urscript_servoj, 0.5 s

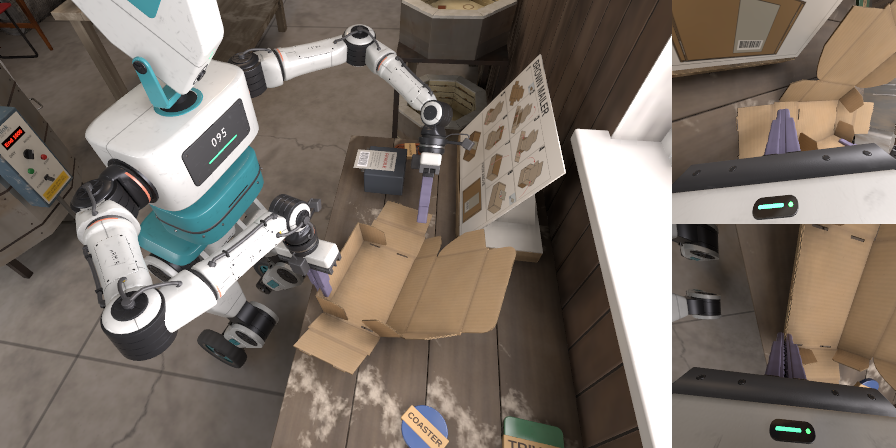R joints 98 34 -100 115 84 -80 -9, 432 -106 813, 18 0 -98, 98 0 18, 2. L joints 91 51 -103 81 128 -54 29, 564 181 814, 16 -63 -76, 19 -73 65, 0. Torso joints 248. Base. Camera 716 -472 1634, -33 52 -79, 89 45 -7
servoj([1.7119, 0.5888, -1.7444, 2.0022, 1.4628, -1.4035, -0.1495]) # right
rq_move(250) # right
servoj([1.5872, 0.8973, -1.7953, 1.4181, 2.2418, -0.9342, 0.4977]) # left
rq_move(255) # left
set_torso([0.248])
set_base([0.000, 0.000, 0.0000])

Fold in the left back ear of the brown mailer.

servoj([1.7163, 0.5870, -1.7485, 2.0004, 1.4677, -1.4017, -0.1495]) # right
rq_move(255) # right
servoj([1.6222, 0.6748, -1.8692, 1.2248, 2.1479, -0.8777, 0.7405]) # left
set_base([0.000, 0.000, 0.0001])
